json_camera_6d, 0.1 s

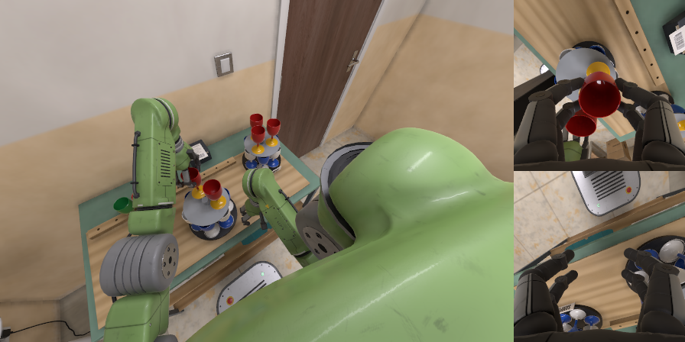R 5 178 673, 0 58 82, -97 18 -13, 72, tips 18 -44 146, 18 44 147, -18 43 147, -18 -44 147. L -233 19 603, 1 57 82, 4 -82 57, 41, tips 19 29 146, 18 -29 145, -18 -29 146, -18 29 146. Base. Camera 1609, 0 -57 -82
{"right": {"position": [0.005, 0.178, 0.673], "rotation": [0.223, 0.797, -0.562, -0.975, 0.180, -0.132], "gripper": 0.072, "thumb": [0.018, -0.044, 0.146], "index": [0.018, 0.044, 0.147], "middle": [-0.018, 0.043, 0.147], "ring": [-0.018, -0.044, 0.147]}, "left": {"position": [-0.233, 0.019, 0.603], "rotation": [-0.999, -0.031, 0.028, 0.041, -0.819, 0.573], "gripper": 0.041, "thumb": [0.019, 0.029, 0.146], "index": [0.018, -0.029, 0.145], "middle": [-0.018, -0.029, 0.146], "ring": [-0.018, 0.029, 0.146]}, "base": [0.000, 0.000, 0.000]}

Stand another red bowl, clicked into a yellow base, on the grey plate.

{"right": {"position": [0.005, 0.178, 0.673], "rotation": [0.223, 0.797, -0.562, -0.975, 0.180, -0.132], "gripper": 0.072, "thumb": [0.018, -0.044, 0.146], "index": [0.018, 0.044, 0.147], "middle": [-0.018, 0.044, 0.147], "ring": [-0.018, -0.044, 0.146]}, "left": {"position": [-0.233, 0.021, 0.606], "rotation": [-0.999, -0.034, 0.024, 0.041, -0.823, 0.566], "gripper": 0.026, "thumb": [0.018, 0.016, 0.142], "index": [0.018, -0.010, 0.140], "middle": [-0.018, -0.010, 0.140], "ring": [-0.018, 0.009, 0.140]}, "base": [0.000, 0.000, 0.000]}
